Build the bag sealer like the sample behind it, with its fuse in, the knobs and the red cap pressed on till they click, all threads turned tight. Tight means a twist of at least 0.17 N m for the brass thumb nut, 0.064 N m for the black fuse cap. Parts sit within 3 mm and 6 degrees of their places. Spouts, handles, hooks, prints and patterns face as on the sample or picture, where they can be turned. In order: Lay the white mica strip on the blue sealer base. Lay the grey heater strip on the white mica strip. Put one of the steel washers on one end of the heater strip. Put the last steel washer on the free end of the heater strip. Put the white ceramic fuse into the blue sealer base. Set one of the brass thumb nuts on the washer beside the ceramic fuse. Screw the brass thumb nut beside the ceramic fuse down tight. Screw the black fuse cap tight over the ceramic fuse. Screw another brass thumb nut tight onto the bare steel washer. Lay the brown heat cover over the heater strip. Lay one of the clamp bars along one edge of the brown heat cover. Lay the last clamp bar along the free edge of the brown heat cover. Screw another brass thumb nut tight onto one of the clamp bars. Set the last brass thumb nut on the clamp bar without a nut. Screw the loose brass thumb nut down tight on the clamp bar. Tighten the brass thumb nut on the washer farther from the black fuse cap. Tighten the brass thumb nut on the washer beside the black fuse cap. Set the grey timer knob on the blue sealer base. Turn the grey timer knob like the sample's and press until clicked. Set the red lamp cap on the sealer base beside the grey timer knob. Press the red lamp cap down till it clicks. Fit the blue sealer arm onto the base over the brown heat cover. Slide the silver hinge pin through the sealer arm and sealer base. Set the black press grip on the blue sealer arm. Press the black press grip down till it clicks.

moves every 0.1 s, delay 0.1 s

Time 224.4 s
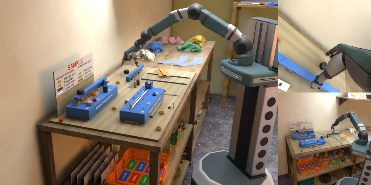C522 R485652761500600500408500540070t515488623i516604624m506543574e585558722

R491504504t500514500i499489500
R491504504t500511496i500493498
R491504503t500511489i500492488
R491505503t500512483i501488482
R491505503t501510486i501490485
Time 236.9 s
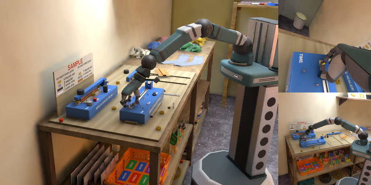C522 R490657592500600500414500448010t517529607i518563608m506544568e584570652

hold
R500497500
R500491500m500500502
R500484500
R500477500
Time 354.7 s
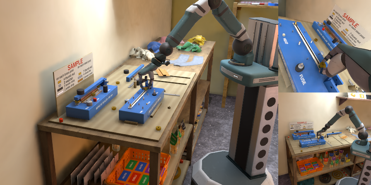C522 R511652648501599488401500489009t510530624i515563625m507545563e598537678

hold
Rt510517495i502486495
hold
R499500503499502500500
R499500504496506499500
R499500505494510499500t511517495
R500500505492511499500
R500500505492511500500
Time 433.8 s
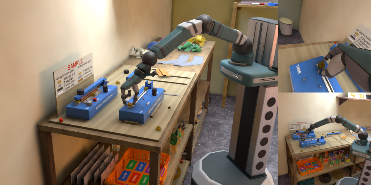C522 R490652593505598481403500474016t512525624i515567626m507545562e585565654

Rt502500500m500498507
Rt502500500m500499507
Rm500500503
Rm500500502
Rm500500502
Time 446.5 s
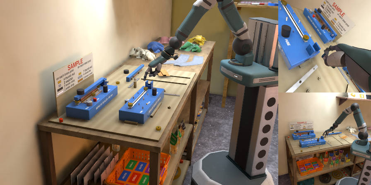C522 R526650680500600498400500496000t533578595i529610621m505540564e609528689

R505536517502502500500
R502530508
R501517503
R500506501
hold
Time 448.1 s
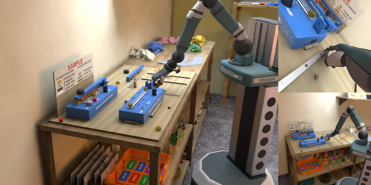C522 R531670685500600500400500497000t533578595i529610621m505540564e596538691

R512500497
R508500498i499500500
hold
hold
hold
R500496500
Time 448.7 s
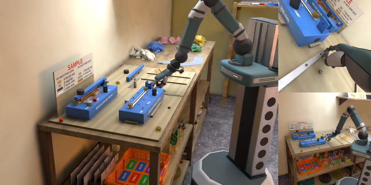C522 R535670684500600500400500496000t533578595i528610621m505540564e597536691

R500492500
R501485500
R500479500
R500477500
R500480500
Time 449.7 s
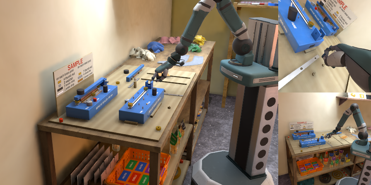C522 R535659684500600500400500496000t533578595i528610621m505540564e607529691

R500480500
R500475500
R500478500
R500487500
hold
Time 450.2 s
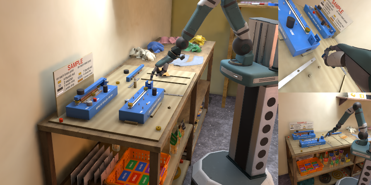C522 R535649684500600500400500496000t533578595i528610621m505540564e614525691

R500500500
hold
B499500500
B491500500
B479500500
B472500500
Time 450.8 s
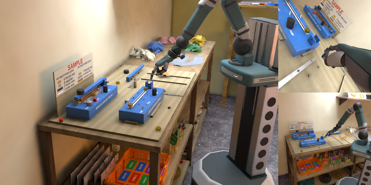C522 R536649684500600500400500496000t533578595i528610621m505540564e616525692

B476500500
B489500501
B499500507
B502500517
B501500528
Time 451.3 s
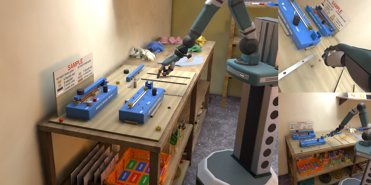C522 R544649687500600500400500496000t533578595i528610621m505540564e625525694

R502499500 B500500539
R500500499 B500500549
B500500557
B500500564
B500500570
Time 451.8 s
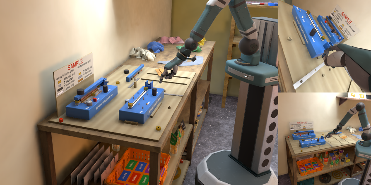C522 R548649667500600500402500481000t533578595i528610621m505540564e626525686

B500500576
R501500499 B500500579
B500500581
B500500582
B500500581
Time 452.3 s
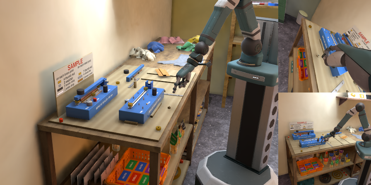C522 R562649633500600500411500454000t533578595i528610621m505540564e632525673

B500500578
B500500575
B500500571
B500500564
B500500556
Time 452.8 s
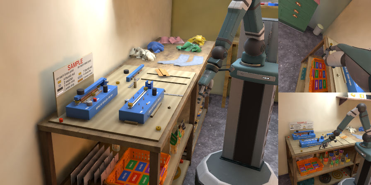C522 R586649604500600500428500431000t533578595i528610621m505540564e641525662

R499500500 B500500547
B500500537
B500500527
B500500517
R499500501
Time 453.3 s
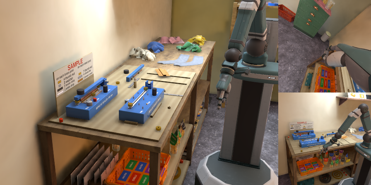C522 R603649591500600500440500420000t533578595i528610621m505540564e648525657

hold
hold
hold
hold
B496500501
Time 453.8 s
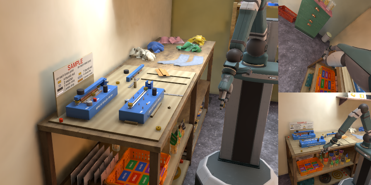C522 R604649590500600500441500420000t533578595i528610621m505540564e648525657

B487500501
B473500502
B460500503
B450500505
B443500506
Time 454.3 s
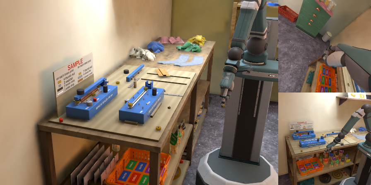C522 R609649601500600500441500419000t533578595i528610621m505540564e652525666

B438500506
B436500505
B438500505
B443500505
B449500505
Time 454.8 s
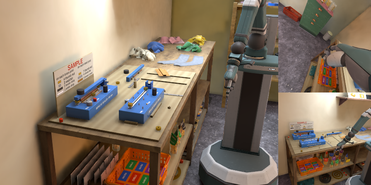C522 R622649631500600500442500418000t533578595i528610621m505540564e664525696

B459500504
B472500503
B486500502
hold
hold
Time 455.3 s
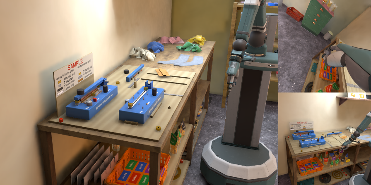C522 R628649645500600500444500417000t533578595i528610621m505540564e670525714

hold
hold
hold
hold
R488502511500504500500
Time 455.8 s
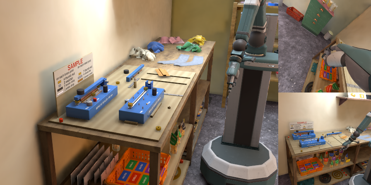C522 R628649645500600500443500418000t533578595i528610621m505540564e670525714

R476503523500508500500
R467504532500511500500
R462505536500513500500
R460505538500513500500
R459505539500513500500
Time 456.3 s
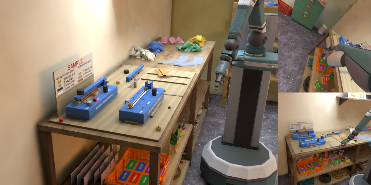C522 R614651658500600500430500429000t533578595i528610621m505540564e666525717

R458505540500513500500
R459505539500513501500
R459505539500513501500
R458505540501513500500
R458505541501513500500
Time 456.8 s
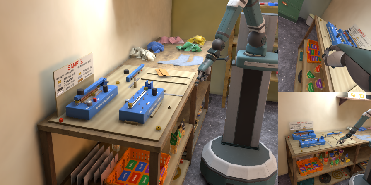C522 R593654678500600499415500447000t533578595i528610621m505540564e657527721

R458505541500512501500
R459505540500512501500
R459506540501511500500
R459506541501511500500
R459505541500511501500
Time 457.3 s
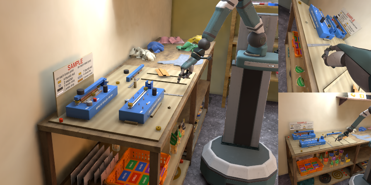C522 R572657698501600500406501467000t533578595i528610621m505540564e646531727

R460504540500510501500
R460505540500509501500
R460505539500509500500
R461505539500509500500
R461505540500508501500
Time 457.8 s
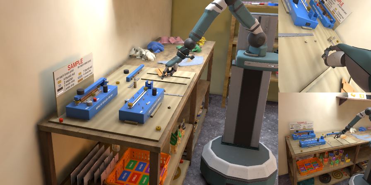C522 R551660717501600500401501485000t533578595i528610621m505540564e635538734

R460505540501508501500
R460505539500507501500
R461505539500507501500
R462505538500507500500
R463505537500506500500
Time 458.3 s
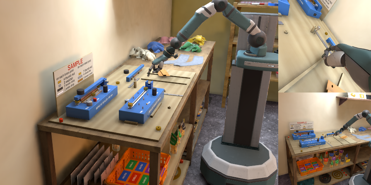C522 R530663738500600500400500499000t533578595i528610621m505540564e625548742

R468504533500505501500
R474503526500504501500
R486501515
R495500505
hold
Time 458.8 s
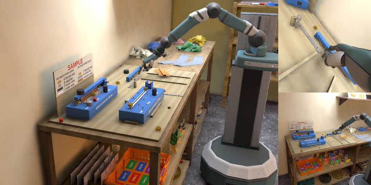C522 R517664750501600500400501506000t533578595i528610621m505540564e617559748

hold
R500509501
R501516500
R501516499
R500511499
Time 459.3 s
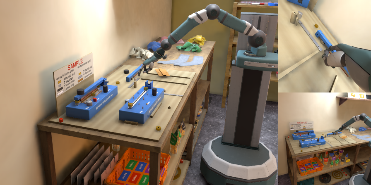C522 R517668750500600500400500506000t533578595i528610621m505540564e616561748

R499505497500499500500
R497501493
R496500490500498500500
R496500489
R496500488500498501500i501500500
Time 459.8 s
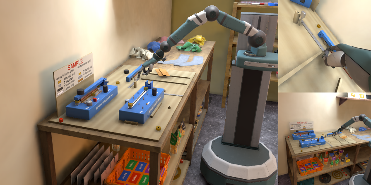C522 R516671747500600500400500504000t533578595i528610621m505540564e615563747

R495500486500498501500
R495500485500497500500
R494500486
R494500486500498500500
R495500485500497500500
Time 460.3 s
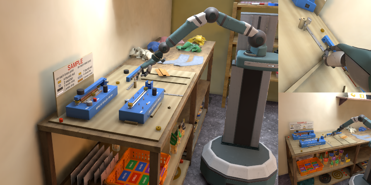C522 R513671740500600500400500500000t533578595i529610621m505540564e614565744

R495500485
R494499486500498500500
R494500486500498500500
R495500485500498500500
R495500485500498500500
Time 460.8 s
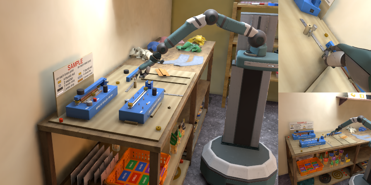C522 R510671733500600500400500496000t533578595i529610621m505540564e612568741

R494499485500498500500
R494500485500497500500
R495500486
R495500487500498501500
R495500486500498501500
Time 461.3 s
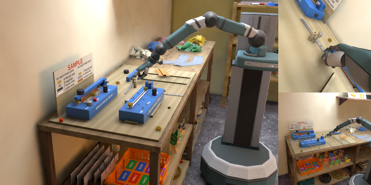C522 R507671726500600500400500492000t533578595i529610621m505540564e611572738

R494500485500498500500
R495500486500498500500
R497500491
hold
hold
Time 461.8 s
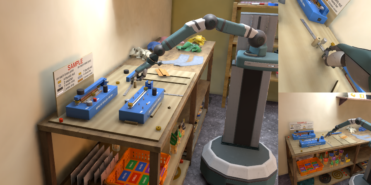C522 R505671720500600500401500489000t533578595i529610621m505540564e610575735

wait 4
R500499499
hold
hold
hold
R500495500
R501487500
R501475500
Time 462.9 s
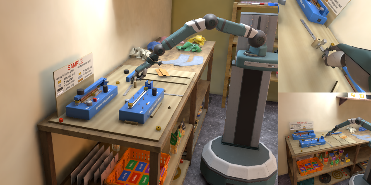C522 R505669719500600500401500489000t533578595i529610621m505540564e611574735

R500466500
R500464500
R501471500
R500483500
hold
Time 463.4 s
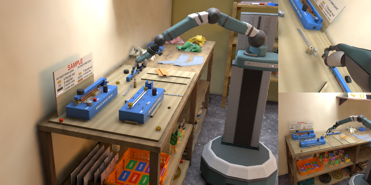C522 R505654719499600500401499489000t533578595i529610621m505540564e614566735

hold
hold
R501495500
R501491500
R500493500
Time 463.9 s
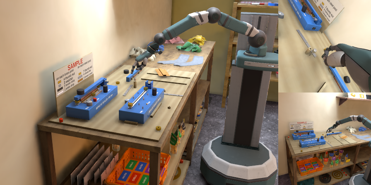C522 R505652719500600500401500489000t533578595i529610621m505540564e614565735

hold
hold
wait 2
Rt500494508i498499501m500500501
Rt497473523i493498501m501501503
Rt490439531i489497502m501501505
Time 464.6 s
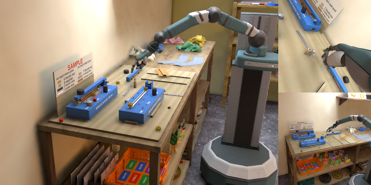C522 R505651720500600500401500489000t533577596i529610622m505540564e615564735

Rt487429522i490496502m501502508
Rt486438505i493497501m500502507
Rt491463496m500502505
hold
Rm500501501
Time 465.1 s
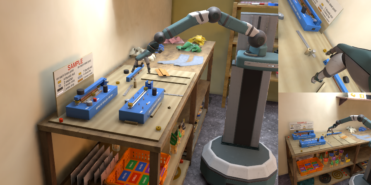C522 R505651720500600500401500489065t517494625i515605624m506543573e615564735

hold
B493500500
B481500500
B466500500
B454500500
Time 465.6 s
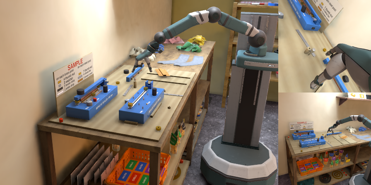C522 R506651722500600500401500489071t516488623i515605624m506543574e616564739

B445500500
B440500500
B437500500
B437500499
B441500499
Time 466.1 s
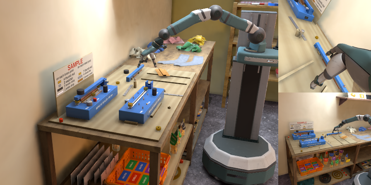C522 R515651750500600500401500489071t516488623i515605624m506543574e625564766

B449500499
B458500500
R500500499 B470500500
B485500500
hold
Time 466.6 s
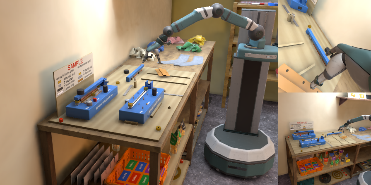C522 R523650775500600500401499489071t516488623i515605624m506543574e633564790

hold
hold
hold
hold
hold
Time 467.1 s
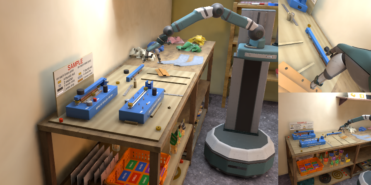C522 R523651775500600500401500489071t516488623i515605624m506543574e633564791

R504503501t499506501i500493501
R508505502t499511501i500488501
R510506501t500514501i500488501
R510506501t500512497i500493498
R510506501t500511490i500492489
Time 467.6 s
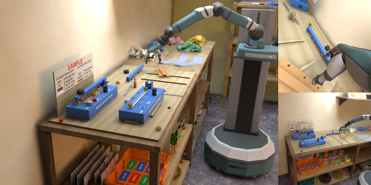C522 R526652776499600500401499489054t515499624i515592626m506543574e634562791

R510507502t500513483i500489483
R510507501i501490485
R509506501t501511491i502490492
R509506501t500501499i500501501
R510507502t500505498i500497498m500500498
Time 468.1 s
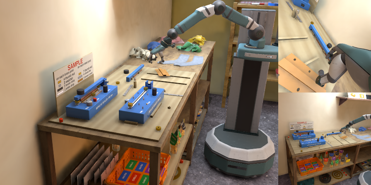C522 R531656776499600500401499489028t516517608i516576608m506543574e636559791

R510507502t500504499i500496499m500500499
R509506501t501504499i500499498m500500501
R509506501501499500500t500499500i500498500m500500501
R510506501t500503499i501495498m500500498
R510507502t500498500i500499500m500500499
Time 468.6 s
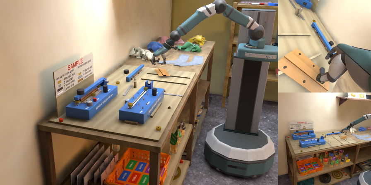C522 R536659777499600501401499489021t516522606i516573608m506543574e637557791

R510507502t501504499i501495499m500500499
R510507501t501500500i500501501m500500502
R508505501
R505503501t500499501m500500501
R502501501
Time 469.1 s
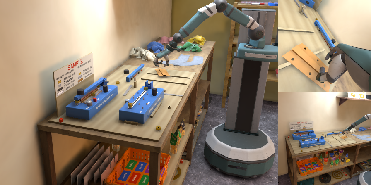C522 R541663778499600501401499488018t517523606i517570607m506543574e638555791

hold
hold
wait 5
R500509501
R501518501500500499500
R501519501
